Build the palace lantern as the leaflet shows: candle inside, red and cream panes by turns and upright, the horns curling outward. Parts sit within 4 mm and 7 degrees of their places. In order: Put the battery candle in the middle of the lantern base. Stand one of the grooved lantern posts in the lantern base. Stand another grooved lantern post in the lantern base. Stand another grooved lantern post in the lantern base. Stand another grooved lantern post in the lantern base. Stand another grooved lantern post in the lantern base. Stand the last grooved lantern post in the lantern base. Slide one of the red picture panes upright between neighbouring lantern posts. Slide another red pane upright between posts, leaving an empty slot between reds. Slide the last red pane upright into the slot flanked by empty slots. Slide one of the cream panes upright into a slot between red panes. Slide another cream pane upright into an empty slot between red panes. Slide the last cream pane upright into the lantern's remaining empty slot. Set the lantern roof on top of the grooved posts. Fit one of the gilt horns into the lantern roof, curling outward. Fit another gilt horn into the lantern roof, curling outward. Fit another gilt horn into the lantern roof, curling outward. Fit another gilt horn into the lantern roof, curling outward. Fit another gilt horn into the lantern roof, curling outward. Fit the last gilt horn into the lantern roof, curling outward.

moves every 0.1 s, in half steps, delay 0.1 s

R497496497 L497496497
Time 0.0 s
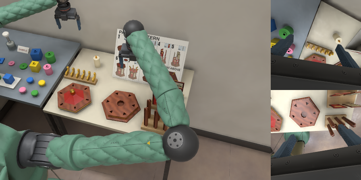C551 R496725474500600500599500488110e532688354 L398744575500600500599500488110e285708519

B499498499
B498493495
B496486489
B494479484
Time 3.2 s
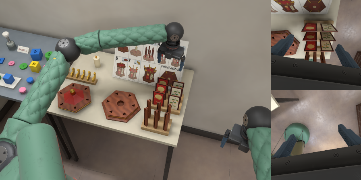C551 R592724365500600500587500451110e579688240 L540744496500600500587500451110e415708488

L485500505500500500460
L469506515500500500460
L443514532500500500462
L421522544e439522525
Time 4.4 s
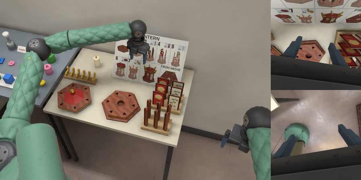C551 R592725365500600500587500451110e579689240 L494759522500600500587500451069e370718499

L400530555e427526503
L400530555e426528500
L402528556e433526498
L403528555e432522494
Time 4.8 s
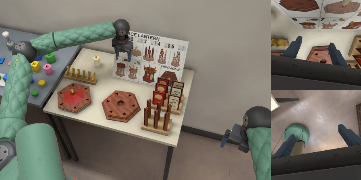C551 R592725365500600500587500451110e579689240 L471767536500600500587500451069e352723499

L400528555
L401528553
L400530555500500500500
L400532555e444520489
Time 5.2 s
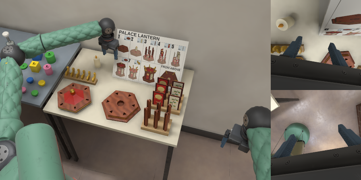C551 R592724365500600500587500451110e579689240 L450774548500600500587500451069e336728496

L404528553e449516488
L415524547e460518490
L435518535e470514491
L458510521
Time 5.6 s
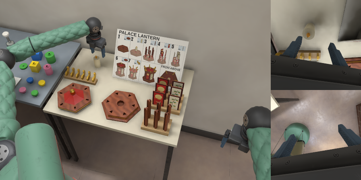C551 R592724365500600500587500451110e580689240 L435779556500600500587500451069e325730493

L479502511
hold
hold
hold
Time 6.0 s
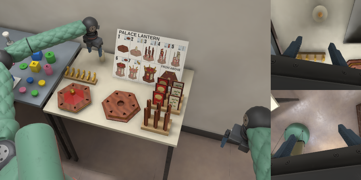C551 R592725365500600500587500451110e580689240 L433779557500600500587500451069e324731493

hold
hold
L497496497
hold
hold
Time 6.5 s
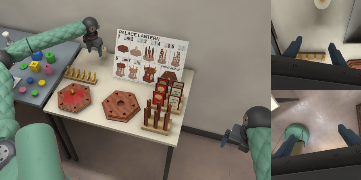C551 R592725365500600500587500451110e580689240 L433779557500600500587500451069e324731493

hold
L502498510
L509498522
L520498543
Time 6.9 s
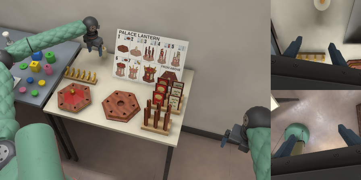C551 R592724365500600500587500451110e580689240 L434779561500600500587500451069e326731494

L528500564
L534500572501500499500e579502521
L532500571e583498520
L522496553
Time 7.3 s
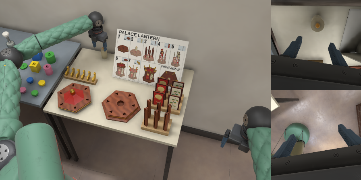C551 R592725365500600500587500451110e580689240 L441780574500600499587500451069e340730497

L511496532
L502494515
hold
hold
